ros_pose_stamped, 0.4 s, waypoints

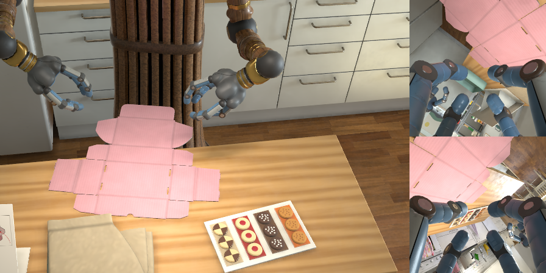R 469 -178 1109, 0 74 -67, 0 67 74, 48, tips 0 -34 179, 33 0 179, 0 33 179, -33 0 179. L 470 185 1109, 0 -74 -67, 0 67 -74, 47, tips 0 34 179, 34 0 179, 0 -33 179, -34 0 179. Base. Camera 1837 226 2365, -70 0 -71, -5 100 5
right_pose: {position: {x: 0.4695, y: -0.1780, z: 1.1087}, orientation: {x: 0.001, y: 0.913, z: 0.408, w: 0.001}}
right_gripper: {position: 0.0479}
right_thumb: {thumb_x: 0.0000, thumb_y: -0.0340, thumb_z: 0.1793}
right_index: {index_x: 0.0335, index_y: 0.0000, index_z: 0.1787}
right_middle: {middle_x: 0.0000, middle_y: 0.0335, middle_z: 0.1789}
right_ring: {ring_x: -0.0334, ring_y: 0.0000, ring_z: 0.1787}
left_pose: {position: {x: 0.4696, y: 0.1849, z: 1.1086}, orientation: {x: -0.002, y: -0.913, z: 0.407, w: 0.001}}
left_gripper: {position: 0.0473}
left_thumb: {thumb_x: 0.0000, thumb_y: 0.0335, thumb_z: 0.1791}
left_index: {index_x: 0.0335, index_y: 0.0000, index_z: 0.1790}
left_middle: {middle_x: 0.0000, middle_y: -0.0334, middle_z: 0.1787}
left_ring: {ring_x: -0.0335, ring_y: 0.0000, ring_z: 0.1789}
base: {forward: 0.0000, left: 0.0000, turn_left: 0.000}

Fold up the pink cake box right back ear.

right_pose: {position: {x: 0.4698, y: -0.1787, z: 1.0014}, orientation: {x: 0.001, y: 0.913, z: 0.407, w: 0.001}}
right_gripper: {position: 0.0482}
right_thumb: {thumb_x: 0.0000, thumb_y: -0.0339, thumb_z: 0.1792}
right_index: {index_x: 0.0338, index_y: 0.0000, index_z: 0.1788}
right_middle: {middle_x: 0.0000, middle_y: 0.0332, middle_z: 0.1791}
right_ring: {ring_x: -0.0338, ring_y: 0.0000, ring_z: 0.1788}
left_pose: {position: {x: 0.4694, y: 0.1844, z: 1.0016}, orientation: {x: -0.002, y: -0.913, z: 0.408, w: 0.001}}
left_gripper: {position: 0.0477}
left_thumb: {thumb_x: 0.0000, thumb_y: 0.0333, thumb_z: 0.1791}
left_index: {index_x: 0.0334, index_y: 0.0000, index_z: 0.1792}
left_middle: {middle_x: 0.0000, middle_y: -0.0335, middle_z: 0.1784}
left_ring: {ring_x: -0.0331, ring_y: 0.0000, ring_z: 0.1784}
base: {forward: 0.0000, left: 0.0002, turn_left: 0.000}
